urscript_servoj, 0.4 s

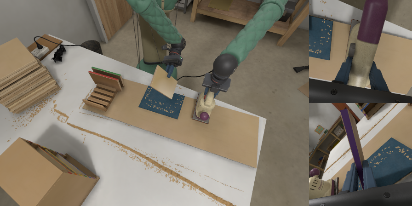R joints 111 -4 -141 114 47 -96 7, 728 23 957, 86 -40 -31, -51 -70 -50, 11. L joints 92 39 -100 86 -88 81 -158, 894 219 989, 0 0 -100, 42 91 0, 34. Torso joints 721. Base. Camera 1306 -76 1669, -49 1 -87, 8 100 -3
servoj([1.9395, -0.0660, -2.4550, 1.9924, 0.8128, -1.6827, 0.1192]) # right
rq_move(228) # right
servoj([1.6102, 0.6736, -1.7460, 1.4989, -1.5372, 1.4165, -2.7529]) # left
rq_move(175) # left
set_torso([0.721])
set_base([0.000, 0.000, 0.0000])

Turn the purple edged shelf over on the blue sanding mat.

servoj([1.9629, -0.0729, -2.4580, 2.0011, 0.8297, -1.6776, -0.6356]) # right
rq_move(255) # right
servoj([1.6143, 0.6730, -1.7444, 1.4990, -1.5347, 1.4226, -2.7551]) # left
rq_move(198) # left
